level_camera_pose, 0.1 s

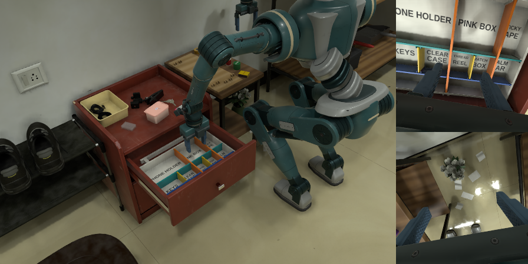R 208 788 1839, 1 100 0, 83 0 55, 110. L -71 952 1073, -1 100 5, 81 -2 58, 64. Base. Camera 1386, -4 64 77, 100 7 0
R552697710501600500583500555110 L482738518499600505581498558064 B500500500

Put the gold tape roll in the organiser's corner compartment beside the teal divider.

L482732533499600507584497554064
